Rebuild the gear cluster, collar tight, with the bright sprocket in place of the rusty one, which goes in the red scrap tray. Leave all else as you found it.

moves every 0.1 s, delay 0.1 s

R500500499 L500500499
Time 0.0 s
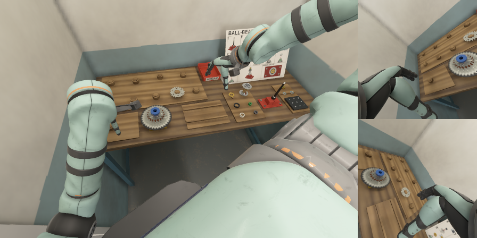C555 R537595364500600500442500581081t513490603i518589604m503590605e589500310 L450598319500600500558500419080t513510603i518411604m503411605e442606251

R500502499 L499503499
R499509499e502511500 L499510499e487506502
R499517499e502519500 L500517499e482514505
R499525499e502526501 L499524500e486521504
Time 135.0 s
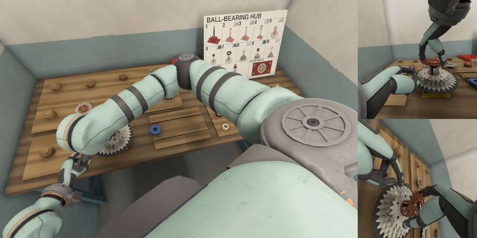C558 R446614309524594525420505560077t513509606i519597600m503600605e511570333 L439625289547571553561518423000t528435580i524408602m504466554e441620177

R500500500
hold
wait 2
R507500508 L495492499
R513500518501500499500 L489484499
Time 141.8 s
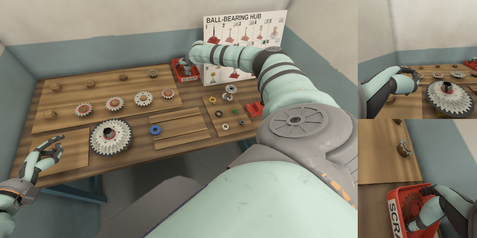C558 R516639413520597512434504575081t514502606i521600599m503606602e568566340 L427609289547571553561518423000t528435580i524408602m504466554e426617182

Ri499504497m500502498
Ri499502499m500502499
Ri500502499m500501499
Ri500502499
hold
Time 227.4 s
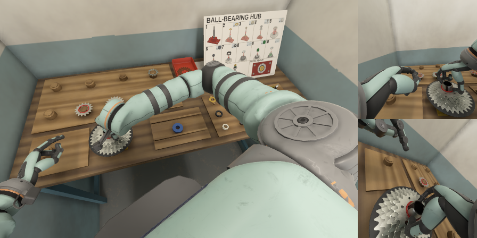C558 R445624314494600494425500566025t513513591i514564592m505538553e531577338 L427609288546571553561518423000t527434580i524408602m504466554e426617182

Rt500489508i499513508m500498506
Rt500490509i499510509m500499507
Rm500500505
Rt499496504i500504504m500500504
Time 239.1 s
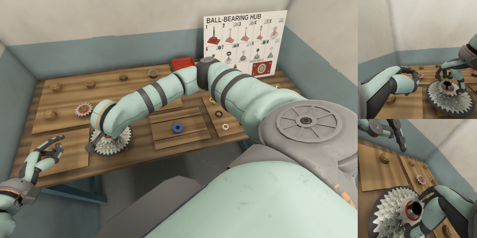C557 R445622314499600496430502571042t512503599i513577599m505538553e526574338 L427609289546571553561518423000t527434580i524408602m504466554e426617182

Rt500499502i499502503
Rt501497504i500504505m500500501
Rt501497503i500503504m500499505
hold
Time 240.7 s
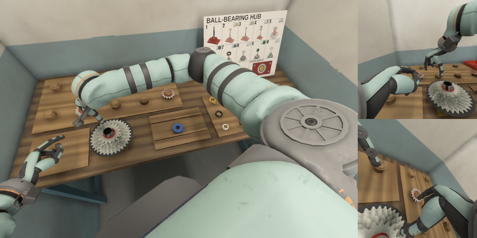C557 R429616328501600499415501552048t512498604i512581605m505537562e520568338 L427609288546571553561518423000t527434580i524408602m504466554e427617182

R468523529501499501500
R471523527
R475520522
R481516517
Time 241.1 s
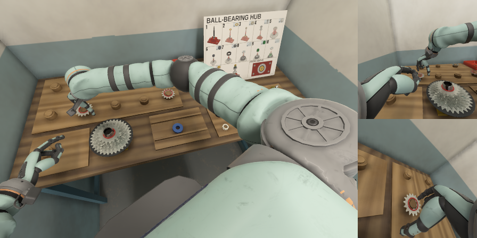C557 R413626342501600500413501550048t512498604i512581605m505537562e505571329 L427609288546571553561518423000t527434580i524408602m504466554e427617182

R487511512
R493507507
hold
R500501500
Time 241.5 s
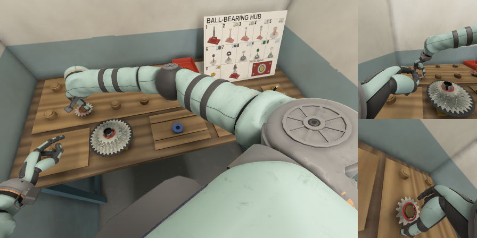C557 R408630347500600500413500550048t512498604i512581605m505537562e500571325 L427609288546571553561518423000t527434580i524408602m504466554e427617182

hold
hold
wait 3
R501501499t500503496i500496495
R500503499t500505499i500496501 L501500499
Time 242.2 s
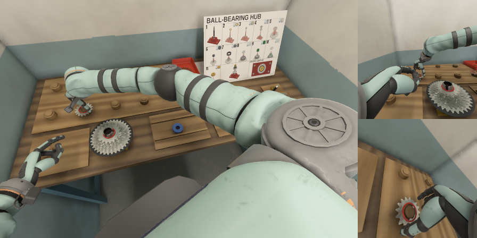C557 R408630347500600500413500550048t512498604i512581605m505537562e500572325 L427609289546571553561518423000t527434580i524408602m504466554e427617182

R500504499t501514501i501486501m500500498
R501504499t500500498i500500497m500500501
R501504499t500504499i500496499m500500499
R501504499t501511498i501490499m500500498
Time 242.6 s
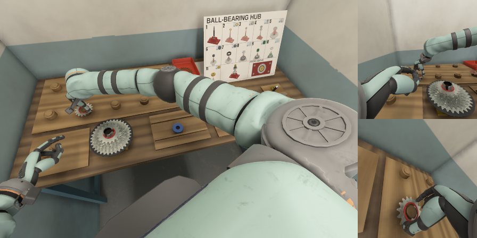C557 R408632347500600500413500550034t513507604i513571605m505537561e499572324 L427609288546571553561518423000t527434580i524408602m504466554e427617182

R501503500t500497498i500504499m500500501
R501503500t500502500i500498499m500500499
R501505500t500508499i501491498m500500498
Rt501512500i501488499
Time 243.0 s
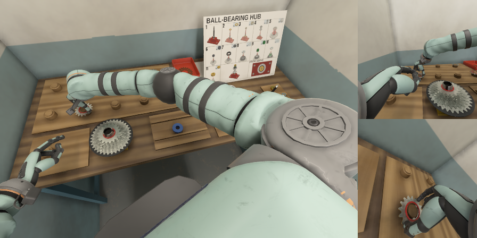C557 R407633347500600500413500550036t513506601i513573602m505536562e499573323 L427609289546571553561518423000t527434580i524408602m504466554e426617182

R501505500t501510499i501490499m500500497
Rm500500497
Rt500510499i501488499
Rt500510499i501487499m500500497
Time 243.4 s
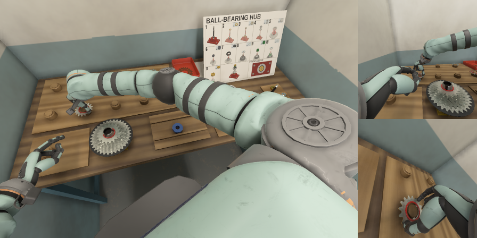C557 R407633347500600500413500550034t513508602i513573602m505537558e498573323 L427609289546571553561518423000t527434580i524408602m504466554e426617182

R500505500
Ri501486499m500500498
Rt500511498m500500498
Rt501512498
Ri502485499m500501498
R501503500
R500502500t501512497i502484498
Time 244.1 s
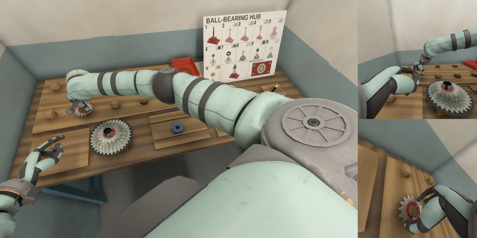C557 R407633347500600500413500550034t513509603i513573602m505537553e498573323 L427609289546571553561518423000t527434580i524408602m504466554e426617182

R500502500t500512497i501483498
Rt500513497i501482498
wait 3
Rt500511497i501485498
Rt500509498i501487499
Rt500507498i501489499
Rt500506498i501490499
Rt500505498
Rt499504498
hold
Rt498503500i500495500
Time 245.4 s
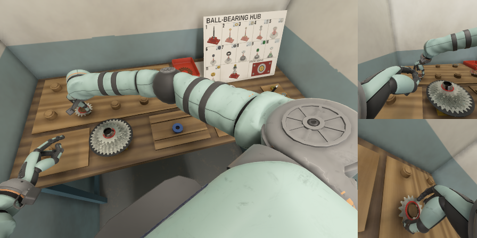C557 R407633347500600500413500550034t513509603i513573602m505538552e499573323 L427609288546571553561518423000t527434580i524408602m504466554e426617182

R500501500t500501500i500501500
R500500500t501500501i500501501
R501500500t502499502i500503503
R501499500t502498502i500503504
R501497500i500503503
R501497500t500497501i500502502m500500501
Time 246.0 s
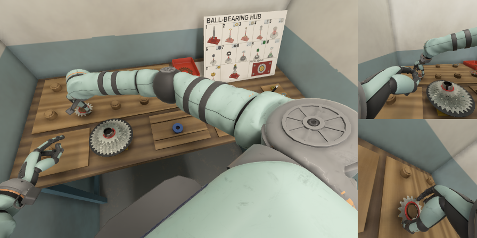C557 R407632347500600500413500550037t514508604i513576605m505538552e499573324 L427609288546571553561518423000t527434580i524408602m504466554e427617182

hold
R500499499t499495500i500502500m500499505
Rt499494500i500502499m500500505
Rt499493500i500503499m500500505
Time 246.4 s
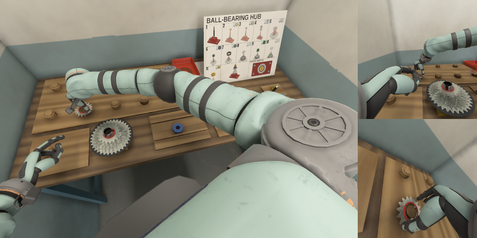C557 R407632347500600500413500550041t514504605i513579607m505537554e499572324 L427609288546571553561518423000t527434580i524408602m504466554e427617182

Rt499498497i500501497m500500506
Rt500502494i500498495
Rt500503494i500496494
Rt500506500i500494501
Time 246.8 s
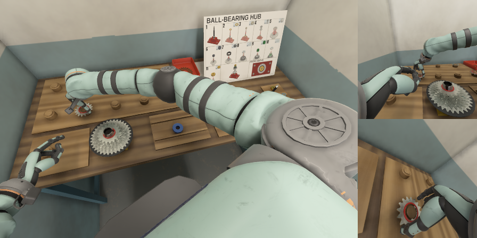C557 R407632347500600500413500550045t513501603i513579604m505537561e499572324 L427609288546571553561518423000t527434580i524408602m504466554e427617182

Rt500500499i500500498
Rt499499499
hold
hold
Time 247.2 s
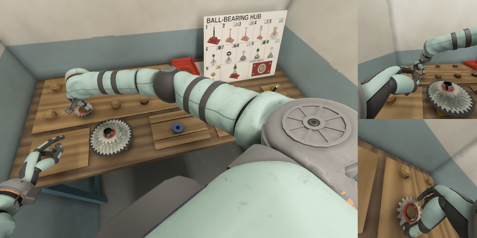C557 R407632347500600500413500550041t513503601i513576601m505537562e499572324 L427609288546571553561518423000t527434580i524408602m504466554e427617182

hold
hold
hold
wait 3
R502503499
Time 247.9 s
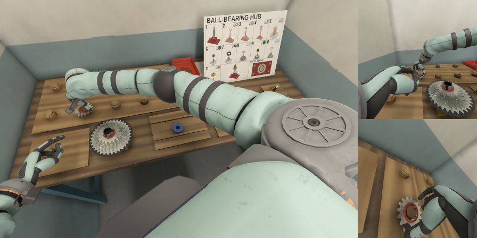C557 R407632347500600500413500550043t512502599i513577600m505537562e499572324 L427609288546571553561518423000t527434580i524408602m504466554e427617182

R502505499
R501505499
R501504500
R501503500
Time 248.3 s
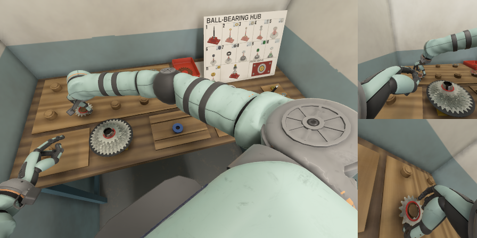C557 R408634347500600500413500550043t512502599i513577600m505537562e499573323 L427609288546571553561518423000t527434580i524408602m504466554e427617182

hold
R501501499t501500500
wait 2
Rt501502500i500497500
Rt500506500i500493500m500500499
Rm500500497
Rt500505500
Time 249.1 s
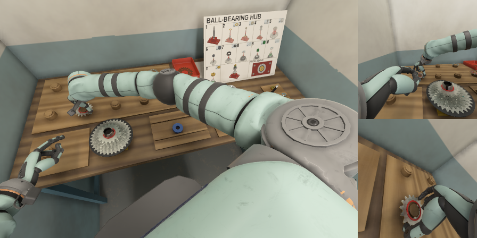C557 R408634347500600500413500550042t513503599i513577600m505537562e499573323 L427609288546571553561518423000t527434580i524408602m504466554e427617182

Rt500504500m500500497
Rt500504500i500495501m500500497
Rt500505500i500495500
Rt501506500i501494500m500500497
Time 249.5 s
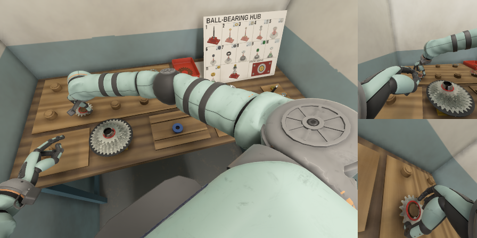C557 R407634347500600500413500550038t512505599i513574600m505537558e499573323 L427609289546571553561518423000t527434580i524408602m504466554e426617182

Rt501506500i501493500
hold
Rt501507499i501492499m500500498
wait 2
R501500499m500501498
R500498500
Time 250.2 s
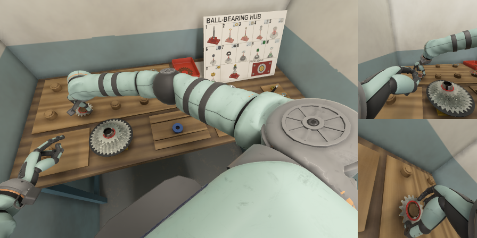C557 R407634347500600500413500550036t513507599i513574600m505537554e499573323 L427609288546571553561518423000t527434580i524408602m504466554e426617182

R500496500
R501494499
R501492499e502494505
R501491500
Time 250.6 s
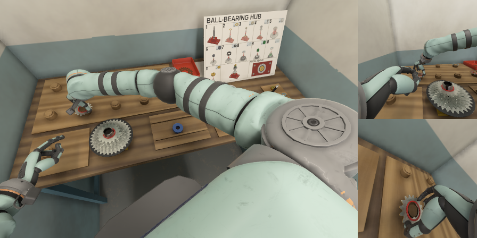C557 R408632347500600500413500550037t513506599i513573600m505538553e499573324 L427609288546571553561518423000t527434580i524408602m504466554e427617182

hold
R501498499
R501499499
hold
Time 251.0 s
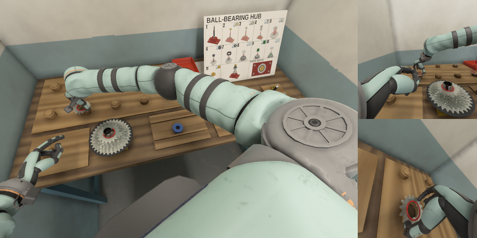C558 R408630346500600500413500550037t513506599i513573600m505538553e500571325 L427609288546571553561518423000t527434580i524408602m504466554e427617182

hold
R507495494501500500500
R515489487
R522483480501500499500
R528479475502499498500
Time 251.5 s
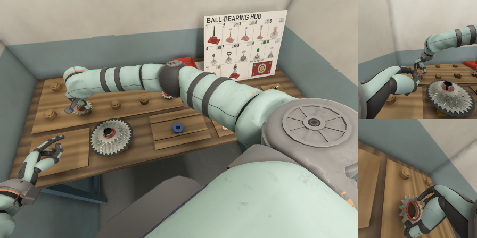C558 R411627344500600501413499550037t513506599i513573600m505538553e504571328 L427609288546571553561518423000t527434580i524408602m504466554e427617182

R531476472
R533476470501499498500e525489517
R536480469501499498500e523489514
R537485468501500498500e521493511
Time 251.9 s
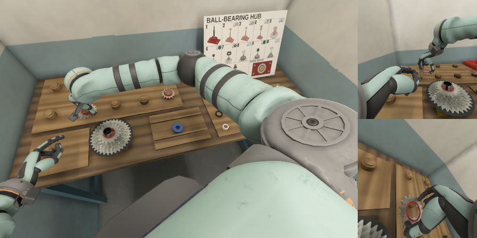C558 R423617333502600504413499549037t513506599i513573600m505538553e516568336 L427609288546571553561518423000t527434580i524408602m504466554e426617182

R536492468e519497508
R534498469
R529502474
R523505480
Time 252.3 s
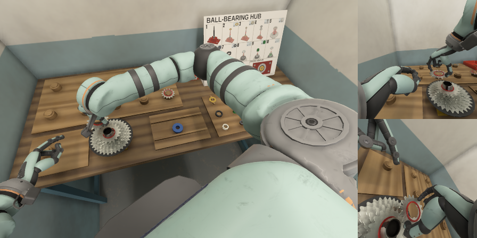C558 R439613319502600506413499549037t513506599i513573600m505538553e524566340 L427609288546571553561518423000t527434580i524408602m504466554e426617182

R514508488t499507499
R506511495
R502508498
hold
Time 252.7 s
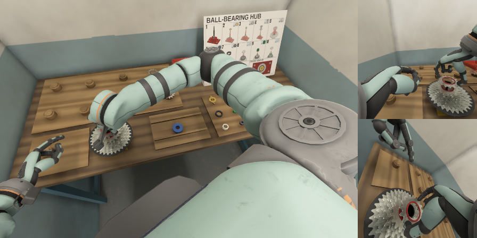C558 R445616314503600506413500549037t513506599i513573600m505538553e527569340 L427609288546571553561518423000t527434580i524408602m504466554e426617182

hold
hold
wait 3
R500501500500500501500
R499501500500500502500
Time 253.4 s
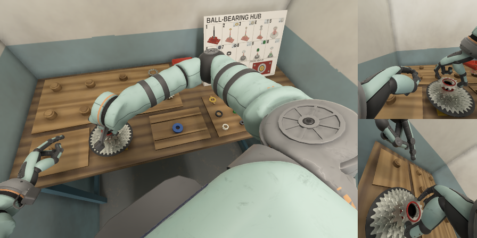C558 R445617314503600505413500549037t513506599i513573600m505538553e527569340 L427609288546571553561518423000t527434580i524408602m504466554e426617182

R500501500
hold
R500501499
R500502499
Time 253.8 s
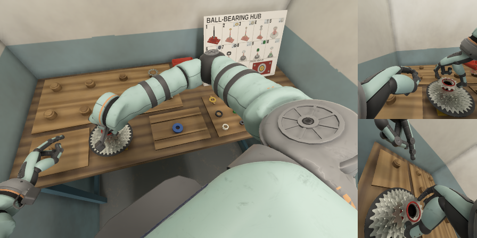C558 R445618314502600505413499549037t513506599i513573600m505538553e528570340 L427609288546571553561518423000t527434580i524408602m504466554e426617182

hold
R501501499
hold
hold
